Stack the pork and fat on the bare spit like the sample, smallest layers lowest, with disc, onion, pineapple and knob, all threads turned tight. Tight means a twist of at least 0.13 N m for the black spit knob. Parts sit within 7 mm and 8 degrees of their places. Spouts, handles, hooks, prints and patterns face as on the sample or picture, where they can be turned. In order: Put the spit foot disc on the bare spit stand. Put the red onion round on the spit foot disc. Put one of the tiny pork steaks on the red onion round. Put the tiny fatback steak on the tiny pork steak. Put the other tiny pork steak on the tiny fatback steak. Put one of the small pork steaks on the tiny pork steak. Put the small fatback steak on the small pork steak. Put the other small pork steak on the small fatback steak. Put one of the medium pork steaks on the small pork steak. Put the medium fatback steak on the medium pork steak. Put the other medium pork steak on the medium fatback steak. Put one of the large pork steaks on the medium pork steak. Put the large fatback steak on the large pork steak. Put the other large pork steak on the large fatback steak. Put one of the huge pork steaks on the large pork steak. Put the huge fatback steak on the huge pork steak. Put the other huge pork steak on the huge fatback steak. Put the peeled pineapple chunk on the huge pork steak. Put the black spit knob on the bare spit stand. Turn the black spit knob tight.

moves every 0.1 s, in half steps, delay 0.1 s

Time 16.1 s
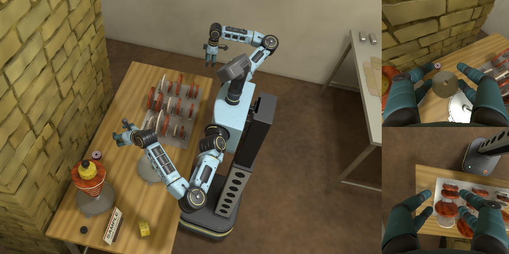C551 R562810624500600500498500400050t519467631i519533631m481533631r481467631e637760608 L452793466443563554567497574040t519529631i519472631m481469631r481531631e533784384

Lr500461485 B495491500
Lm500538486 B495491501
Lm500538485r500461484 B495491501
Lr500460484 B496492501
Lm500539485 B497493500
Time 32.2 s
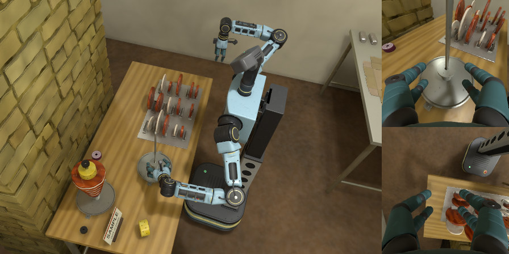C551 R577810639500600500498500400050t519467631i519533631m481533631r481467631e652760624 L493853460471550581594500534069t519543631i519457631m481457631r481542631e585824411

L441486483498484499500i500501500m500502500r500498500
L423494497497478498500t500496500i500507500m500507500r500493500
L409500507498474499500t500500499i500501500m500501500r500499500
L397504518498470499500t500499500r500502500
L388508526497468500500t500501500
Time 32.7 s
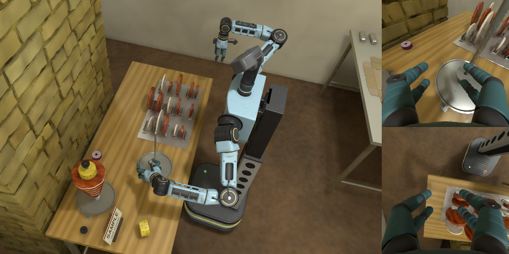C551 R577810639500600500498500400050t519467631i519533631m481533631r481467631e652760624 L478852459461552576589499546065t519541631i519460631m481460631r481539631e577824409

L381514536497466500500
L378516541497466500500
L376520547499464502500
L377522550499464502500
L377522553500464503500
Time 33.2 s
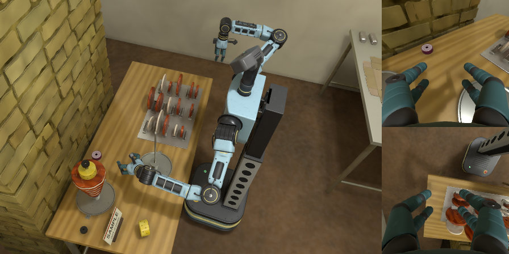C551 R577810639500600500498500400050t519467631i519533631m481533631r481467631e652760624 L452856467444553564575499566067t519542631i519458631m481459631r481542631e558823410

L380522555499464504500
L386522557501466506500
L392522559501470506500e425536599
L402522555502474504500e433530602
L414520552500476503500
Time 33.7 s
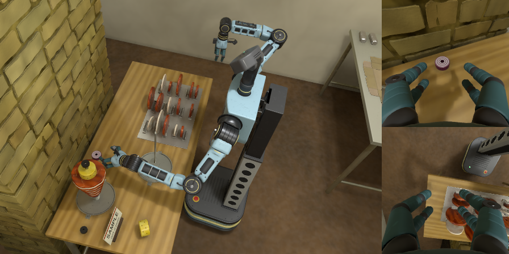C551 R577810639500600500498500400050t519467631i519533631m481533631r481467631e652760624 L426861478429551549557500582067t519542631i519458631m481459631r481542631e539829425

L430516544500480503500
L447512533500484503500
L468508521500490503500
hold
L498500503
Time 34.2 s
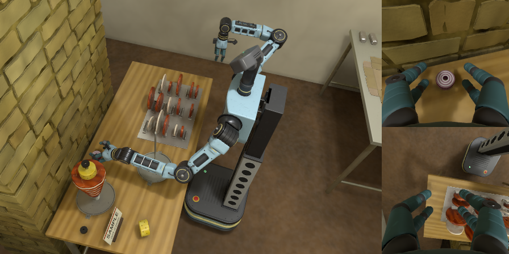C551 R577810640500600500498500400050t519467631i519533631m481533631r481467631e652760623 L413864486423550541547500588067t519542631i519458631m481459631r481542631e529831441

hold
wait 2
L499504502
L496510502
L491524506
L484536508
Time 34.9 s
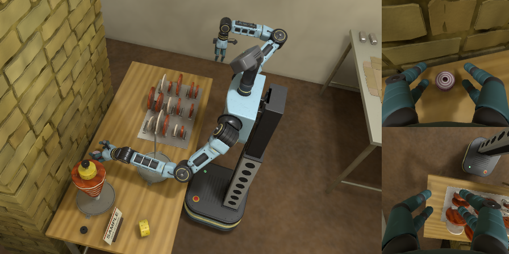C551 R577810640500600500498500400050t519467631i519533631m481533631r481467631e652760623 L412865486423549540547500588067t519542631i519458631m481459631r481542631e528831443

L480542511
L479542509
L484532508
L489522505
L496512502
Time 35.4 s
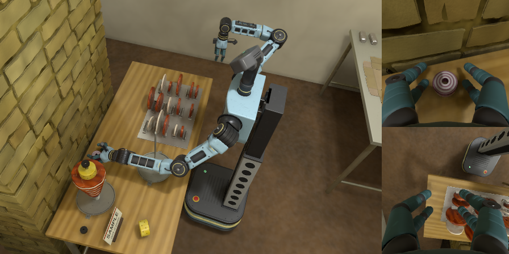C551 R577810640500600500498500400050t519467631i519533631m481533631r481467631e652760623 L408874489423549541547500588067t519542631i519458631m481459631r481542631e523829450

hold
hold
Lt500494500i500506500m500506500r500493500
Lt500488500i500512500m500512500r500487500
Lt500488500i500512500m500512500r500487500
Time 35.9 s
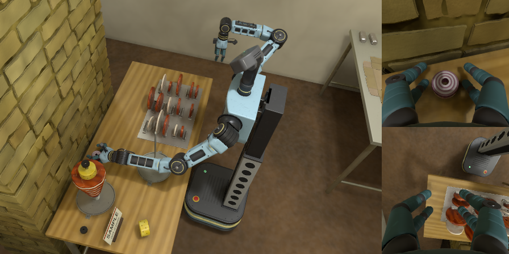C551 R577810640500600500498500400050t519467631i519533631m481533631r481467631e652760623 L407875489423549540547500588065t519540631i519459631m481460631r481541631e522829451

Lt500499500i500502500m500502500r500497500
Lt500498499i500505499m500506499r500494499
Lt500495499i500510498m500512498r500488498
Lt500491498i500513497m500516497r500485497
Lt500494499
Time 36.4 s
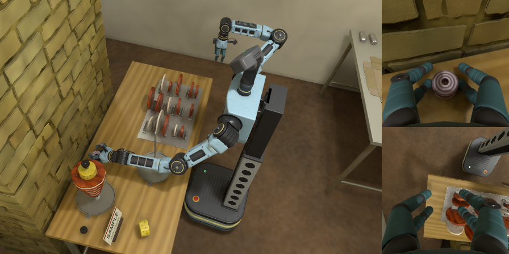C551 R577810640500600500498500400050t519467631i519533631m481533631r481467631e652760623 L407875489423549540547500588042t519530630i519471631m481467631r481532631e522829451

hold
Li500502500
L501496498
L501492498
L501484498t500503502i500492503m500504501r500496501
L503472500m500505501r500495501
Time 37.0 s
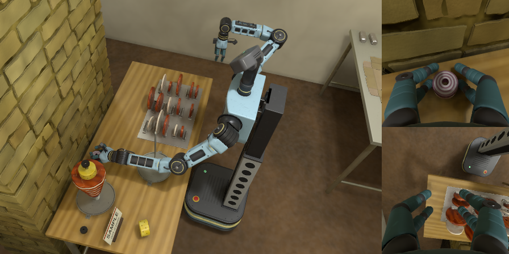C551 R577810640500600500498500400050t519467631i519533631m481533631r481467631e652760623 L407874489423549540547500588027t519524629i519481629m481469631r481531630e522829451

L503458500m500506500r500494501
L501442498t500501500i500497500m500508499r500492500
L501434498m500509499r500491499
L501434498
L503444500m500511498r500490498e501498491
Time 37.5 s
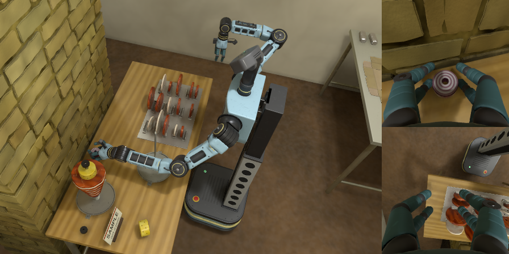C551 R577810640500600500498500400050t519467631i519533631m481533631r481467631e652760623 L407865489423550540547500589038t519527631i519473631m481468632r481532632e523828447

L503464500r500489498
Lm500512497r500488497
Lm500513497r500487497
L501498498m500514497r500487497
Lr500486497
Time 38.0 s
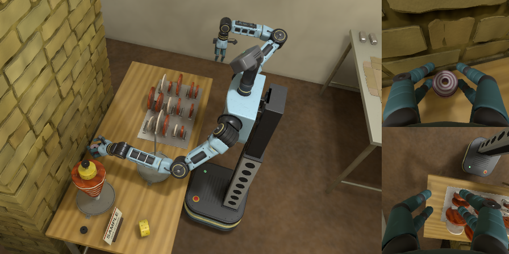C551 R577810640500600500498500400050t519467631i519533631m481533631r481467631e652760623 L407858489423550540547500588038t519527631i519473631m481469632r481531632e523828446

L504494498m500515497
L514480498500502500500m500516496r500485496
L526460494500506500500r500484496
L542438493498510499500m500517496
L554420489498514499500m500518496r500483496
L566406490500518497500
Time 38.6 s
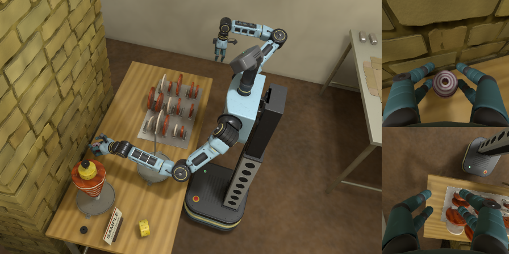C551 R577810640500600500498500400050t519467631i519533631m481533631r481467631e652760623 L412851488425550543550500587038t519527631i519473631m481469631r481531631e525828441

L574396489500520497500m500519495r500482496
L580392488500524497500m500520495e525474434
L585390487500526497500r500481495
L588392486500528497500m500521495r500480495
L589392485501528498500
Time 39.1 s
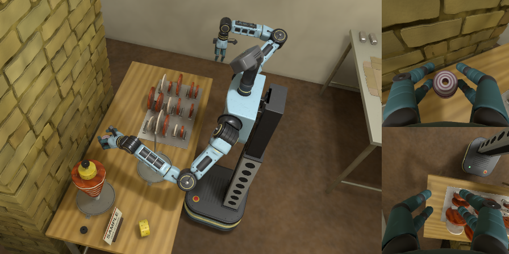C551 R577810640500600500498500400050t519467631i519533631m481533631r481467631e652760623 L428829486433551553562500578038t519527631i519473631m481469631r481531631e531824427

L591392486500530500500m500522494r500479494
L594394485500530500500r500478494e522462452
L596398485500530500500m500523494e523468460
L599402482501530498500r500477494
L602406481503530500500m500524493
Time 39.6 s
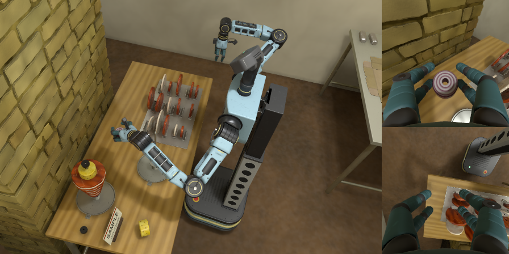C551 R577810639500600500498500400050t519467631i519533631m481533631r481467631e652760624 L448807483445552566577500564038t519527631i519473631m481470631r481530631e536815415

L603412482503530500500r500476494
L603420482503530500500m500525493
L602428481502528501500r500475493
L597442481502526501500m500526493
L594454481502524501500m500527492r500474493
